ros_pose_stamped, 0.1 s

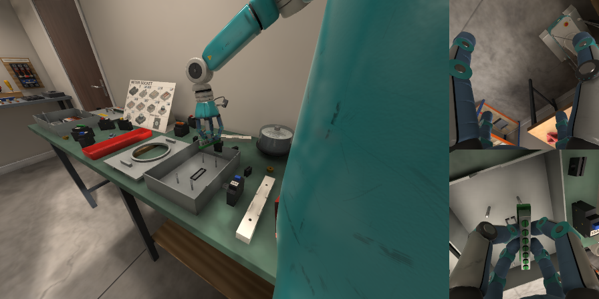R 406 -476 134, -18 5 -98, -47 87 13, 13, tips 0 -11 121, 15 0 122, 0 15 122, -13 0 122. L 494 217 447, 0 0 -100, 0 -100 0, 126, tips 0 73 123, 73 0 123, 0 -73 123, -73 0 123. Base. Head -60 30. Camera 122 -78 366, 43 -75 -50, -87 -50 0
right_pose: {position: {x: 0.4057, y: -0.4764, z: 0.1336}, orientation: {x: 0.248, y: -0.964, z: -0.046, w: 0.080}}
right_gripper: {position: 0.0128}
right_thumb: {thumb_x: 0.0000, thumb_y: -0.0113, thumb_z: 0.1212}
right_index: {index_x: 0.0145, index_y: 0.0000, index_z: 0.1218}
right_middle: {middle_x: 0.0000, middle_y: 0.0149, middle_z: 0.1222}
right_ring: {ring_x: -0.0127, ring_y: 0.0000, ring_z: 0.1225}
left_pose: {position: {x: 0.4937, y: 0.2174, z: 0.4469}, orientation: {x: 1.000, y: 0.000, z: -0.001, w: 0.000}}
left_gripper: {position: 0.1261}
left_thumb: {thumb_x: 0.0000, thumb_y: 0.0727, thumb_z: 0.1231}
left_index: {index_x: 0.0728, index_y: 0.0000, index_z: 0.1231}
left_middle: {middle_x: 0.0000, middle_y: -0.0728, middle_z: 0.1231}
left_ring: {ring_x: -0.0728, ring_y: 0.0000, ring_z: 0.1231}
base: {forward: 0.0000, left: 0.0000, turn_left: 0.000}
head: {pan: -1.047, tilt: 0.523}

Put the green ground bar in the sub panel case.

right_pose: {position: {x: 0.4295, y: -0.4439, z: 0.1343}, orientation: {x: 0.455, y: -0.886, z: -0.035, w: 0.078}}
right_gripper: {position: 0.0000}
right_thumb: {thumb_x: 0.0000, thumb_y: 0.0227, thumb_z: 0.0891}
right_index: {index_x: -0.0309, index_y: 0.0000, index_z: 0.0655}
right_middle: {middle_x: 0.0000, middle_y: -0.0310, middle_z: 0.0662}
right_ring: {ring_x: 0.0305, ring_y: 0.0000, ring_z: 0.0643}
left_pose: {position: {x: 0.4935, y: 0.2175, z: 0.4470}, orientation: {x: 1.000, y: 0.000, z: 0.000, w: 0.000}}
head: {pan: -1.046, tilt: 0.523}
